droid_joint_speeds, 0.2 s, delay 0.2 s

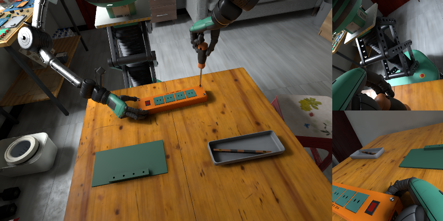R joints 40 35 -66 84 104 -19 3, 475 31 705, -24 80 -55, 96 28 -1, 68, tips 15 7 125, 24 91 125, 6 90 125, -10 43 56, -22 42 51. L joints 112 58 -117 85 131 -97 -129, 434 299 896, 0 -7 -100, 87 50 -3, 24, tips 16 -28 124, 23 -65 125, 6 -67 126, -10 -43 56, -21 -38 54. Torso joints 219. Base. Camera 969 127 1237, -64 1 -77, 13 99 -10

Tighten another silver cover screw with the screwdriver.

[0.00, 0.00, -0.01, 0.01, -0.01, 0.01, 0.01, 0.44, 0.000, 0.000, 0.000, 0.000, 0.000, 0.000, 0.000, 0.000, 0.000, 0.000, 0.000, 0.000, 0.000, 0.000, 0.000, 0.01, -0.13, 0.00, 0.06, -0.29, -0.21, -0.55, 0.91, 0.000, 0.000, 0.000, 0.000, 0.000, 0.000, 0.000, 0.000, 0.000, 0.000, 0.000, 0.000, 0.000, 0.000, 0.000, 0.000, 0.000, 0.000, 0.00]
